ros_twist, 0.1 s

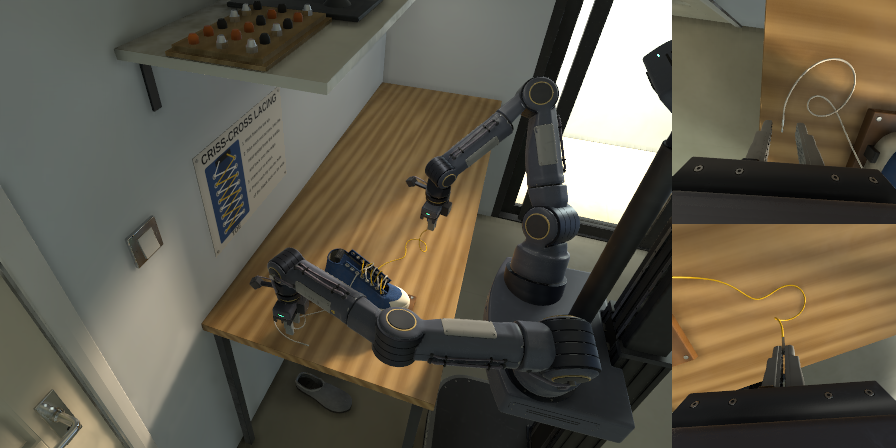R 365 -270 149, -1 -16 -99, -27 -95 15, 3. L 672 159 78, -1 0 -100, -5 -100 0, 30. Base. Camera 363 818 1047, 21 -73 -65, -96 -28 0

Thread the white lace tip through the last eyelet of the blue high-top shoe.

right_twist: {linear: {x: -0.047, y: 0.117, z: -0.152}, angular: {x: -0.19, y: -0.06, z: -0.47}}
right_gripper: {position: 0.003}
left_twist: {linear: {x: 0.001, y: 0.004, z: -0.004}, angular: {x: 0.00, y: 0.00, z: 0.00}}
left_gripper: {position: 0.030}
cmd_vel: {linear: {x: 0.000, y: 0.000}, angular: {z: 0.00}}
